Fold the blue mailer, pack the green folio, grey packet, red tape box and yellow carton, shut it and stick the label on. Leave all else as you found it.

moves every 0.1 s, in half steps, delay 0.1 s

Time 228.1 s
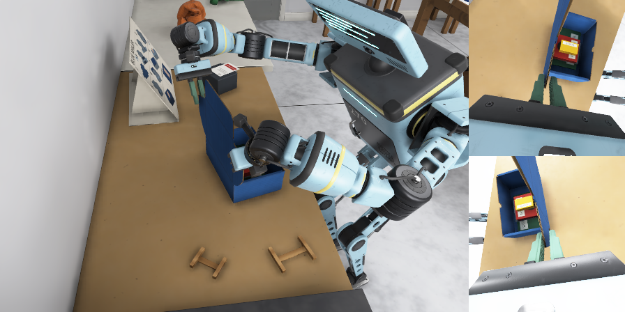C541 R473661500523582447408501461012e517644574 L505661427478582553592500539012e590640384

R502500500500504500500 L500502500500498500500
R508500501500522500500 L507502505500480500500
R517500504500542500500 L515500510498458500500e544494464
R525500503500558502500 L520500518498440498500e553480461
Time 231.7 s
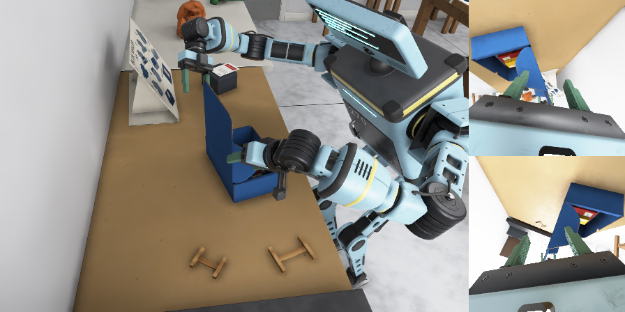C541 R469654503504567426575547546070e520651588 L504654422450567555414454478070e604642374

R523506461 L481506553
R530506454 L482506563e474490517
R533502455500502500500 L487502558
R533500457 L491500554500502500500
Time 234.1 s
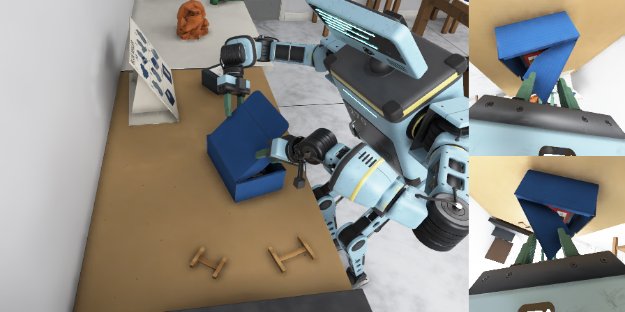C541 R501672499503567426575547546044e529661605 L523673449451567555414453480044e610646370

hold
R488492516504504485500
R470482532506510467522
R444478519509526442500
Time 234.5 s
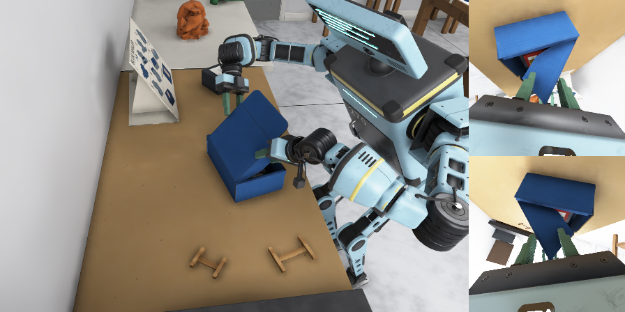C541 R499671501507568427580541545044e529661605 L522673449451567555414453480044e610646370

R421484496510542420540
R413500481513548410527
R422512472512550408529e465492418
R469526446513550410500e477504434
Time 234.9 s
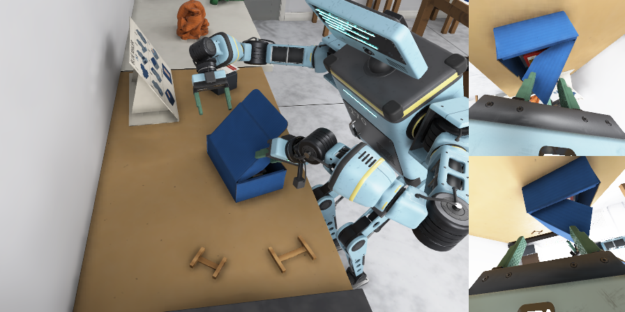C541 R483669500524563426597485519094e523659594 L522673449451567555414453480044e610646370

R514534424512546418500e490520455
R533532425508528449500
R529518444502512482500
R524516469
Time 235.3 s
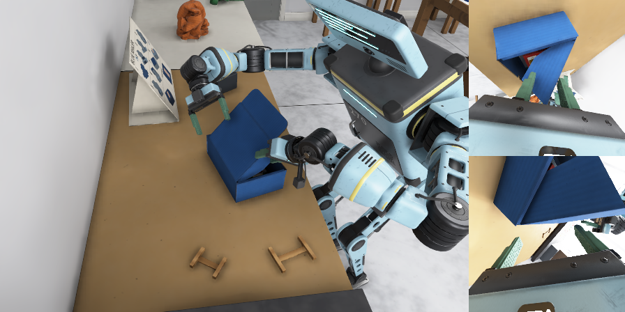C541 R484675486533553422580440493104e520662582 L522673449451567555414453480044e610646370

R519522490 L502498498502500498500
R512532502 L510488468504498487500
R509538505 L525476446506502481460
R508530503 L561468476497524490460
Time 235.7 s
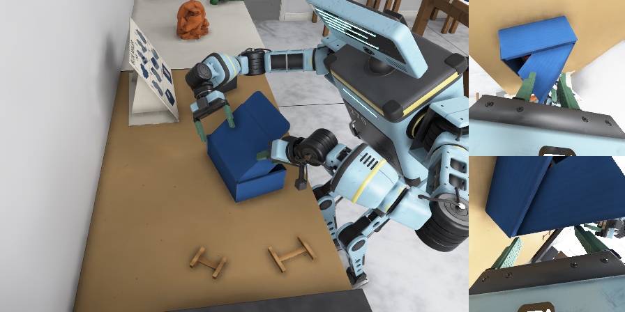C541 R488680484533553422579440492104e520665583 L524671445454569556412459479044e611646369

L598470526482550502462e523482491
R502504502 L610472558475562509500e506474499
L600474570473564510500e483474508
L558478587475566509500e434470533
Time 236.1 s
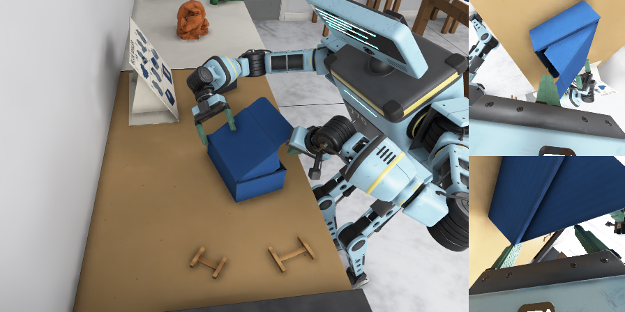C541 R489682484533553421579440492104e521667584 L543665450473576560411457515000e616643367

L514484607475566509500
L479490616475564509500
L462492614475564511500
L456492611475564511500
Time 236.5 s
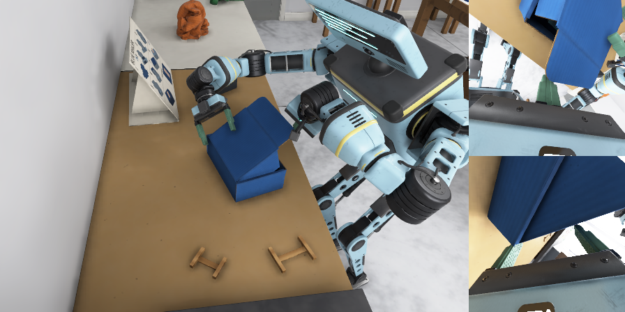C541 R488682484533553422579439492104e521667584 L546661472495585552433458561000e596636379

L456492611477560509500e399462636
L452492613485540506500e422468631
L451492607493518505500e446476614
L460498562
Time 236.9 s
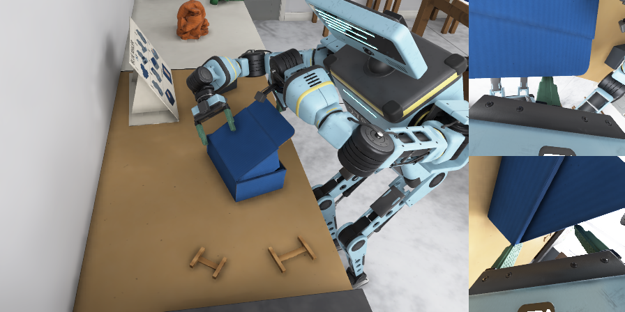C541 R488682484533553422579439492104e521667584 L536660496507592539463466586000e575629407

L468504514
L479510491
L487516492
L493524495
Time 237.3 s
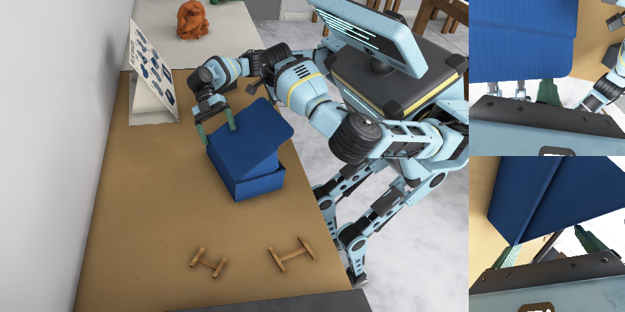C541 R489682484533553421579440492104e521667584 L532660501507592539464466587000e571628417

L495534495
L498546496
L495554495
L487560494
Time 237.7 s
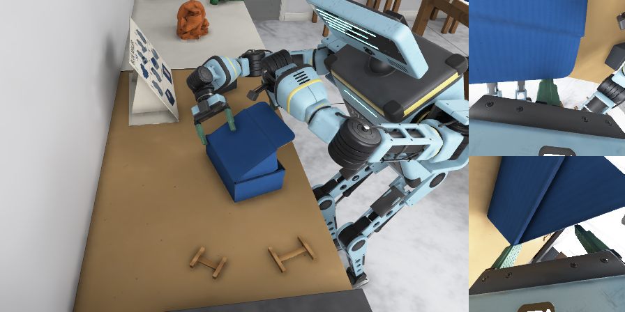C541 R488682484532553421580441493105e521667583 L533666502507592539464466587000e570631416

L479560491
L470558486
L463548481499496504500e499520494
Re501496504 L452518474496494513500e503496494
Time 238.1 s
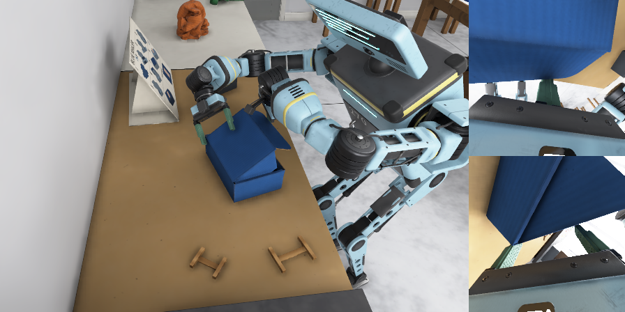C541 R488682484532552421579439493105e521667583 L531678501508592539464466587000e570638415

L448488468491490521500e507472493
L448478468488486530500
L454490474486484534500
L461498483486484534500
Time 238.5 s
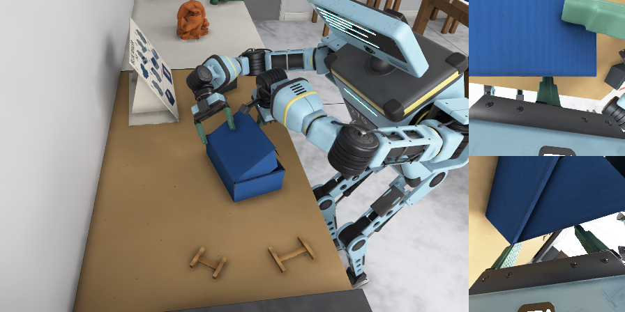C541 R488681484532552421579439492104e521666584 L522678496491594532464467587000e570635414

R504512501 L470500486488486534500
R502518500 L487516492491490525500
R502530500 L502528498494492515500
R502536500 L510536503
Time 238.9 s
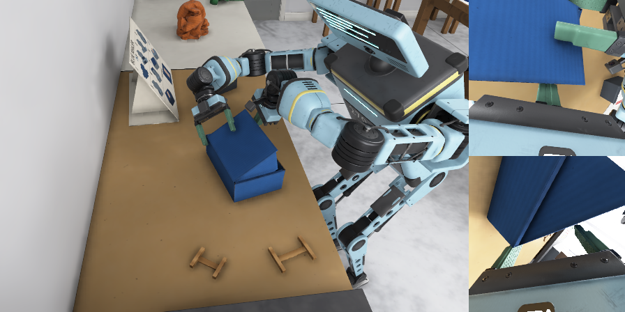C541 R488683484533552421579440493104e521666584 L518680494470592524464466587000e572631413

R502534502 L515534506
R502524502 L510522503500498502500e501504496
R502516500 Le502496498
hold
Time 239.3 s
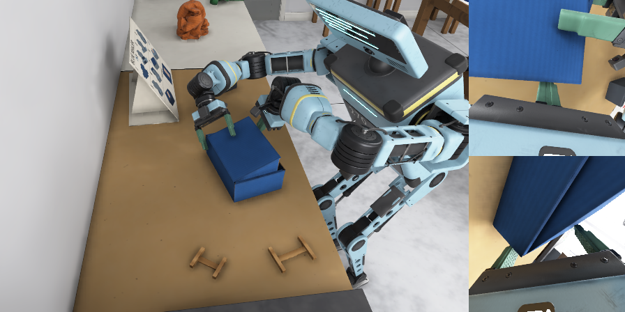C541 R488688484532552421579440493105e522669584 L521686496468592522464466587000e571633412

hold
R496518501502496502500 L513478508505502491500
R492528499 L532452514510504481500
R494532499 L543434488510504481500
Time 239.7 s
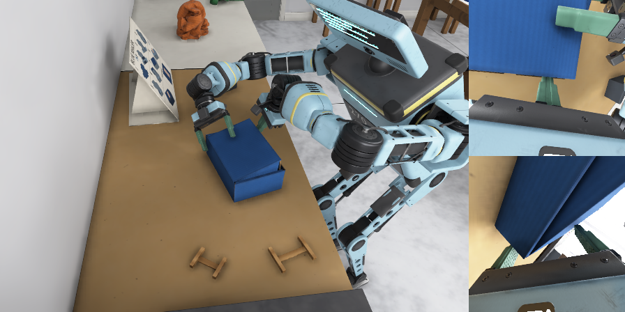C541 R488690484534553422580440494104e522669583 L523682497473593525463466587000e572632413

R498528500 L546434454506504485500
R500520500 L543450428507506489500e541488430
R498510500 L538470422507506489500e543498430
R490492501 L524486449503502492500
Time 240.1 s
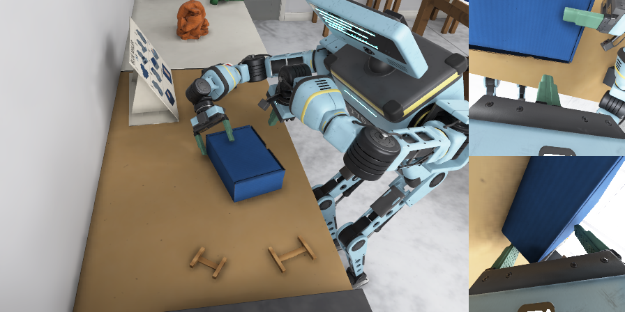C541 R487694484534552422579439494105e522671582 L532671487483594530463466586000e577629404

R481470507 L510496481
R476440517 L502502500500500498500
R483426526 L500500500
R490448519
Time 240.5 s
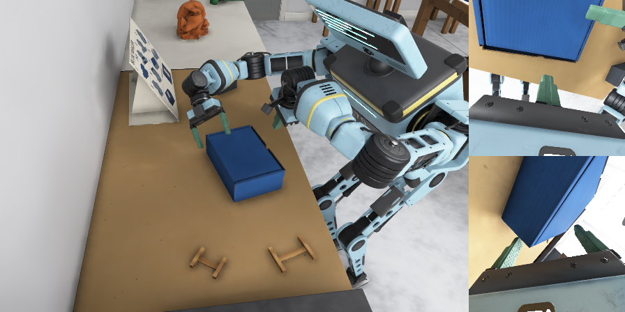C541 R484685486534553422580440494104e521668581 L534670482486594531462466586000e580629398

R497480508
hold
hold
R500472498
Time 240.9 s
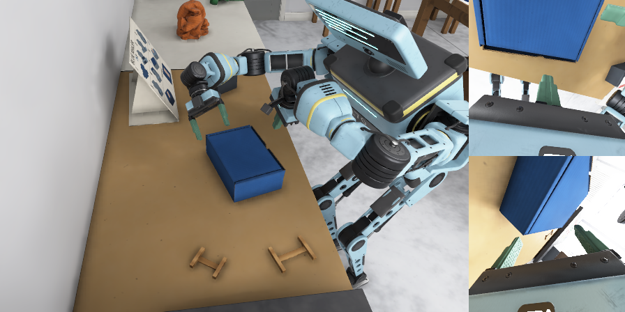C541 R483681488534553422580440493104e520665583 L534669482486594531462466586000e580629398

R500448498e494470497
R500458500
R500486502 L500502500
hold
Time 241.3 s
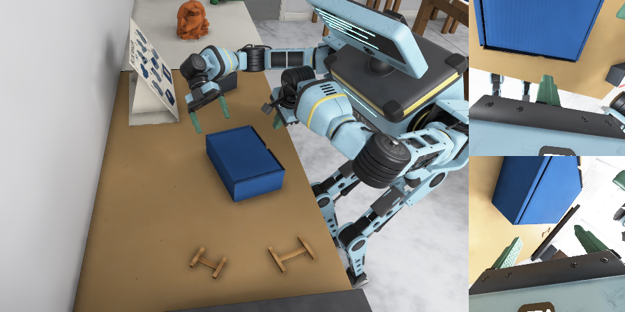C541 R483673488533553422580440493104e519661582 L534669482486594531462466586000e580629398

hold
B500500499
B497501490
B491502474
B484503457
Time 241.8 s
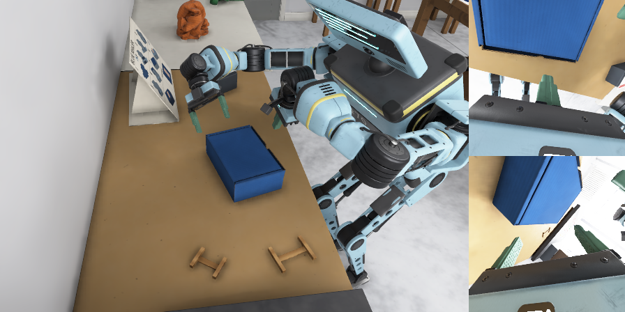C541 R483673489533553422580440493104e520661584 L534670483487594531463466586000e580629399

B479503444
B477504436
B476504434
B478504439
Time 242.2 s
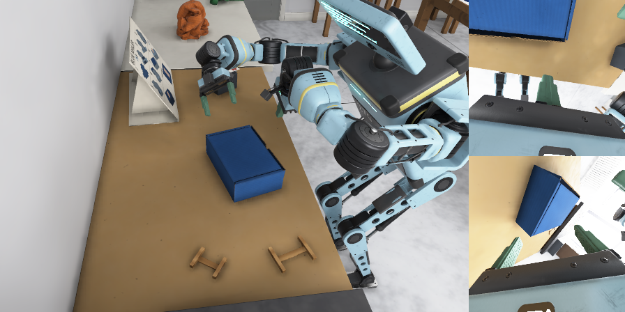C541 R490673516520553418578440481104e541661603 L539669502492594533477466591000e571629411

B482503451
B488503466
B494501483
hold
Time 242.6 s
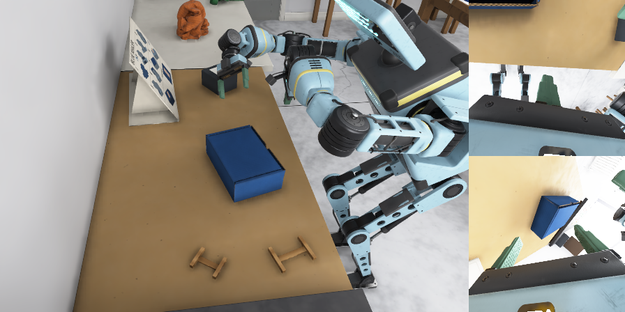C541 R501673540508553416574440469104e564661619 L547669519497594534491466594000e565629424

hold
hold
hold
hold
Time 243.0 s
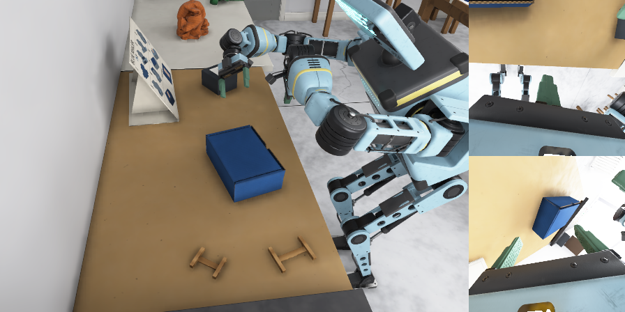C541 R501673541507553416574440469104e565661619 L547670520497594534491466594000e564629425

hold
hold
R505502552504484530460
R509504602506470560460
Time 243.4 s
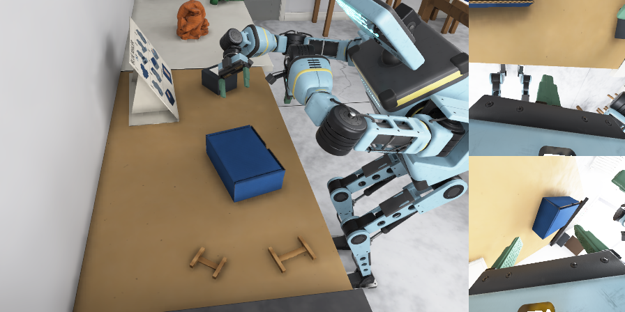C541 R501673542507554416575442469104e565661619 L547670520497594534491466594000e564629425

R510502628507464572460
R510504626509462573460
R508502622509462573462e552494556
R507502620509460571500e551492550
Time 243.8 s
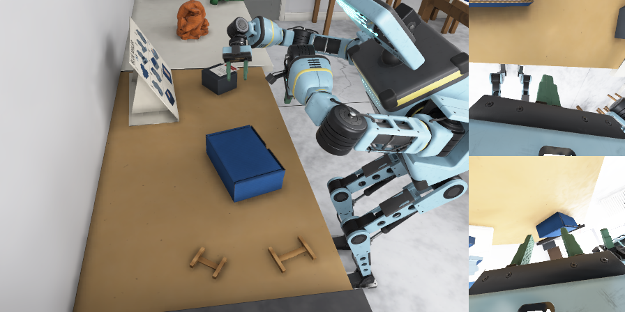C541 R504674568498561421599492491047e575662631 L547670520497594534491466594000e564629425

R510502622507460572500
R508502622507462572500
R508500622507462572500
R509500620509462573500
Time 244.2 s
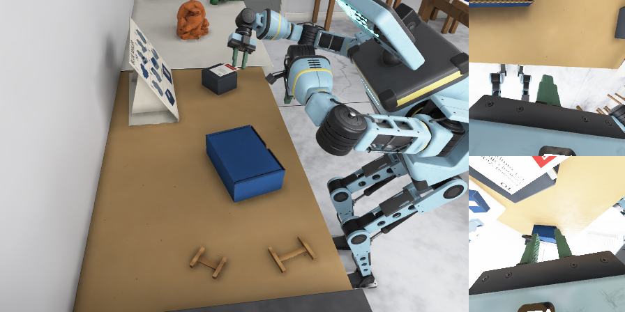C541 R506674595486562423588543519030e586661641 L547670520497594534491466594000e564629425

R509500620509462573500
R509500620509462571500e529492518
R507498620507462572500
R508496610507464570500
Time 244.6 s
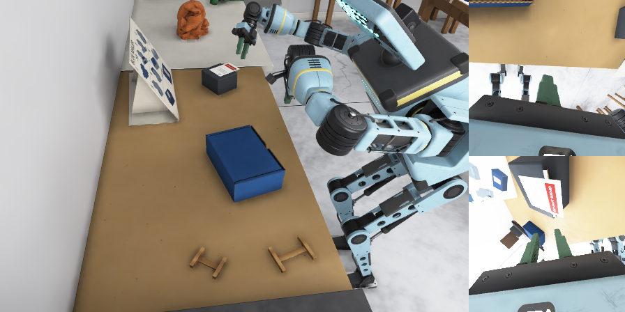C541 R508674621475557422546578542030e594660646 L547669520497594534491466594000e565629425

R507500568506478544500
R501502522504492516500
hold
hold
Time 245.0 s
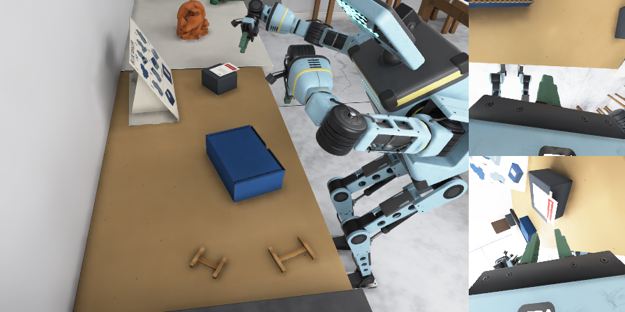C541 R509674633471553420518585550030e595660647 L547670520497594534491466594000e564629425

R491522491488500504500
R482544484475500507500
R477556481471500510500
R479554480471500510500
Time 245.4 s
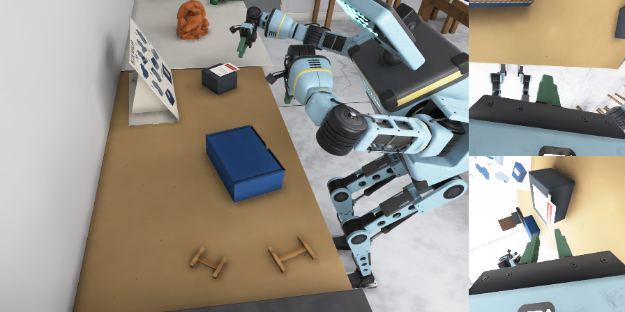C541 R507680631469542415515591540030e593663645 L547670520497594534491466594000e565629425

R481544474473500510500
R478534471479500509500
R476520467488500504500
R477508465
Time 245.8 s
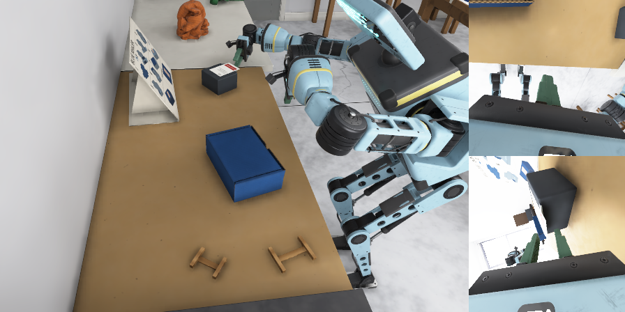C541 R502688625467525409508597524030e589672640 L547670520497594534491466594000e564629425

R485500476
R495500493500500500500
hold
R500500500500500500470
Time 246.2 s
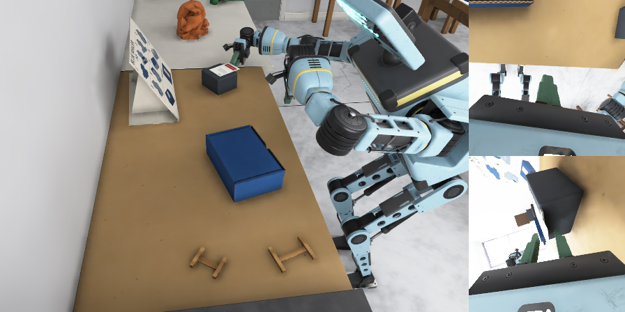C541 R499689621467524409509597523030e587673638 L547670520497594534491466594000e564629425

hold
hold
hold
R500502502
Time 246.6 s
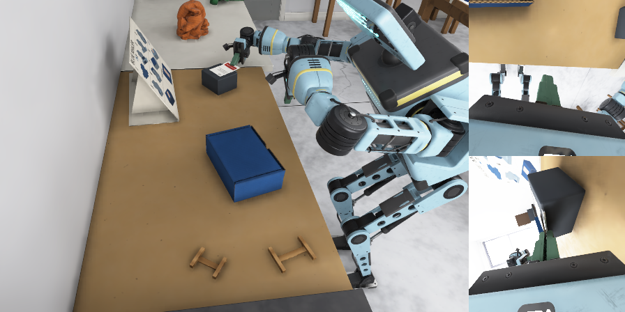C541 R499688621467523408508597522002e587673638 L547669520497594534491466594000e564629425

R502496504
R503478506
R505450509516498498500
R510430513524500497500e512452527
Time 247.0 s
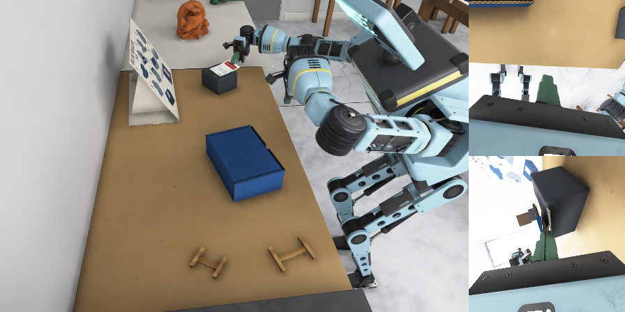C541 R499685621468524409510597522000e587673638 L547670520497594534491466594000e564629425

R507450507518500496500e510462519
hold
hold
hold
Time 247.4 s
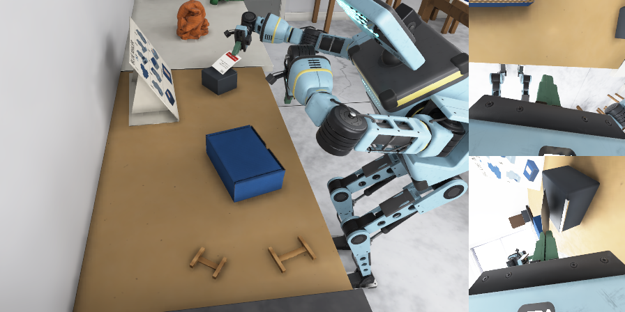C541 R500676623469534412512594532000e588666642 L547670520497594534491466594000e564629425

R503488461500502500500 L491498481500496502500
R508478420498504500500 L481496462501494504500
R511472398498506498500 L475496449501492504500
R510470390496508497500 L473496445501490504500
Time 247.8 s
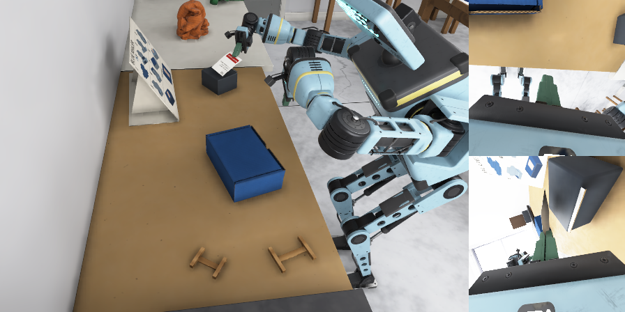C541 R501673612467534412513594532000e593667644 L545669514494594534489466593000e566629422

R511472384496508497500e526496515 L471496443501488504500
R513476379496508497500 L471494443501490506500
R512480377498508498500 L470494441501490506500
R510488378498508498500 L470496441502490504500e523500459
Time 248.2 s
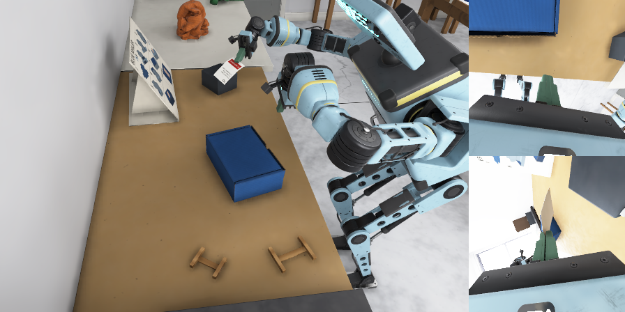C541 R503668587463533413517594528000e598667647 L538668502488593534483464592000e569630412

R510494378496508497500 L470496441502490504500
R512498377496508497500 L471494443501490506500
R512500377496508497500 L471494443501488506500
R510500376496508499500e458502473 L470496441501488504500
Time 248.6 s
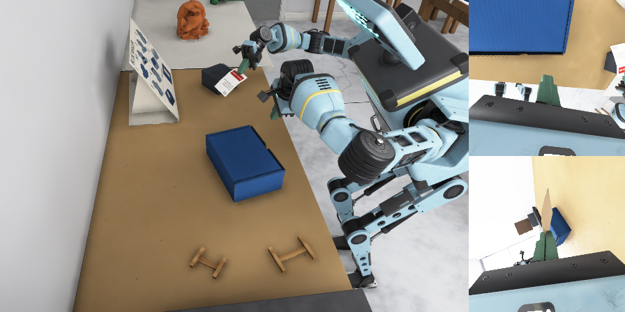C541 R506667561459532415521594525000e594669644 L532667490482592534478462590000e574631403

R510500378498508498500 L470496441501490504500
R512500377498508498500 L470496441501490506500
R512500377498510496500 L473494443501490506500
R510500378498510496500 L471494443501490504500
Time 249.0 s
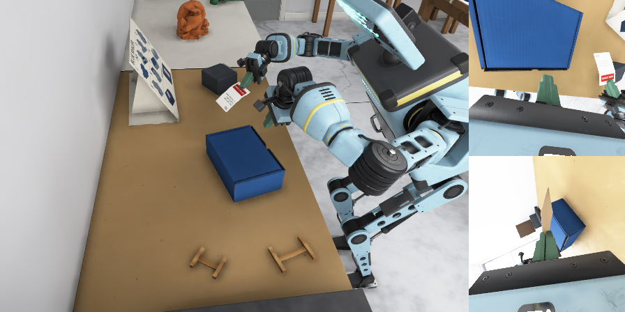C541 R508667534454531417524595522000e584669637 L525666478477591534472461588000e579633396

R511500380496508497500 L470494441501488504500e523500475
R511502380496508497500 L470494441501488506500e525498475
R511502380498510496500 L473494443501490506500
R509500380498510496500 L470496441501490504500
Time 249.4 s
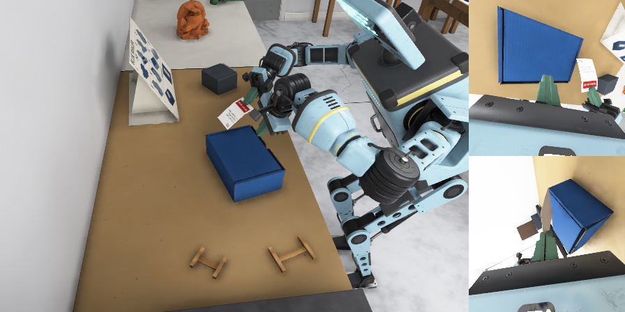C541 R510668508451530418528594518000e571674621 L519664465471590532467459585000e584633391

R509498380496510499500 L476496455501492504500
R511502380498508498500e467528381 L489498479
R510502408498506498500e478514408
R504498455
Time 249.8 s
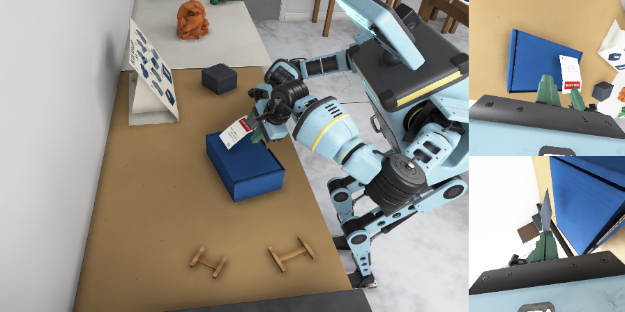C541 R512668482447530421531594515000e561682596 L515664458468589531464458583000e587635388

L500500502
hold
hold
hold
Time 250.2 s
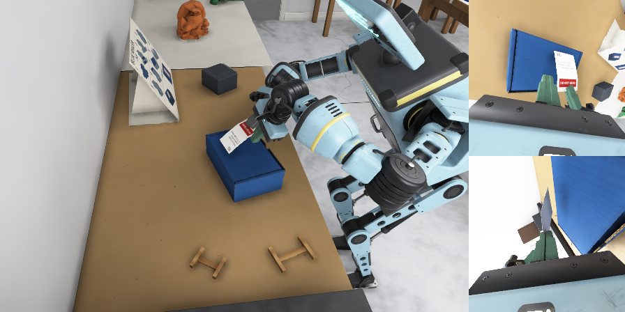C541 R512668479446529421531594514000e560683590 L515664458467589531464458583000e587635388

R504524501500502500500 L475516513
R507546505500504498500 L449530529
R507552505501504494500 L438540538
R507540505505502491500e507508505 L438540536e458510546
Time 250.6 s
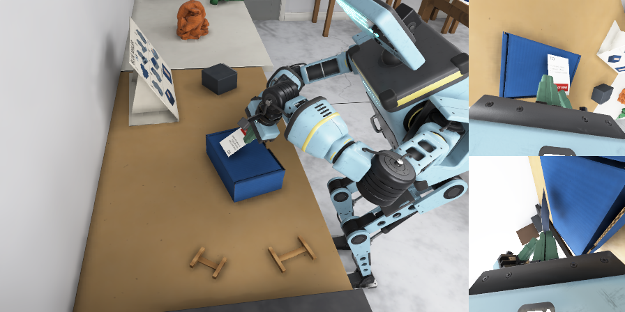C541 R513674480445530422532594513000e562686591 L508668462468589531464458583000e583636391

R510538503506500487500 L444540535e461510545
R508534503504500487500 L448544537500502500500e465516545
R504524501503500492500 L460554537e469526540
L472558536e480528529
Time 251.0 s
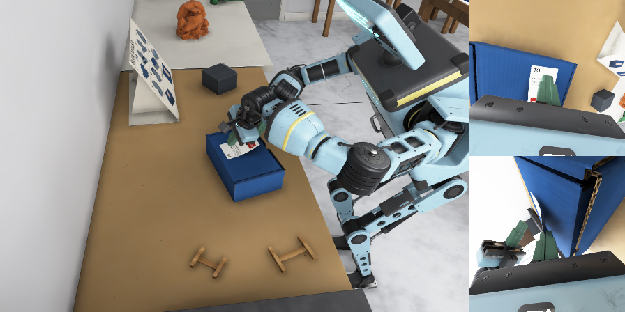C541 R515682480447537424540590516000e563688592 L497677470468590531465458584000e574639402

L487556522e492522513
R500500500500500500516 L495544507
R500500500 L500524500
R504500501
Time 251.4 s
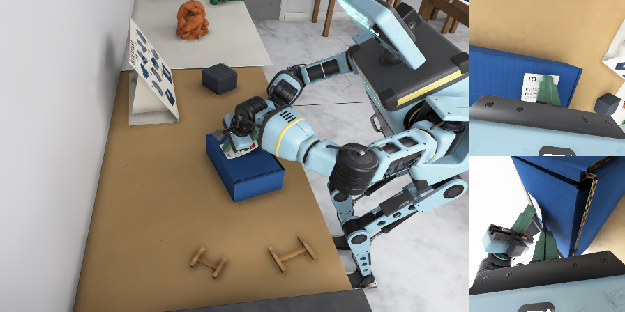C541 R515682480447538424541590517008e564688592 L494687474468589532465458584000e571643406

R526496511 L502510500500500500500
R541492523502500498500 L502508500
R523484537508500485500 L506496501
R490478550513500472500 L515482506
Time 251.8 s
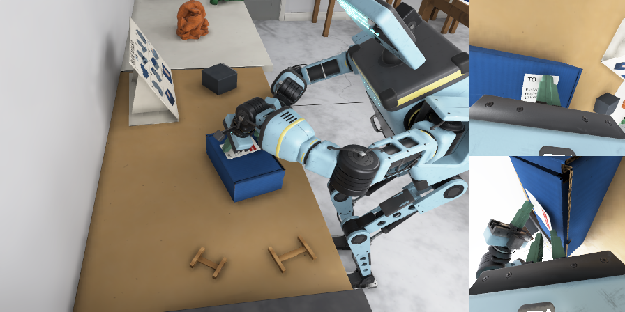C541 R521681484448540424542589518016e565689594 L494687474467589532465457583000e571644405

R462474563517500463500 L536480515
R447476575517498460500e476424533 L551490522
R434476581515498464500 L540514517
R424478582513500472500 L519528508
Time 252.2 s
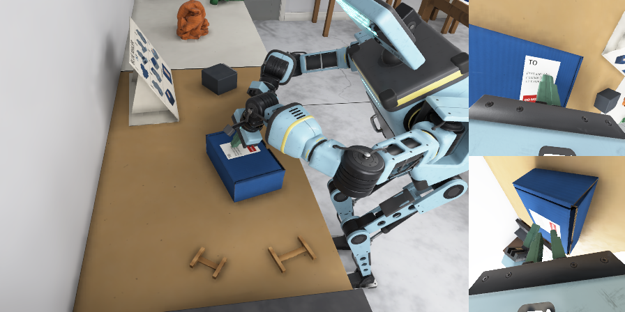C541 R512676498462560430564572527016e560676601 L502684477467589532465457583000e573642403

R423482574506500485500 L504522501
R430486564 L502508500
R456494538502500498500 L506496501e498490502
L515482506e504480498
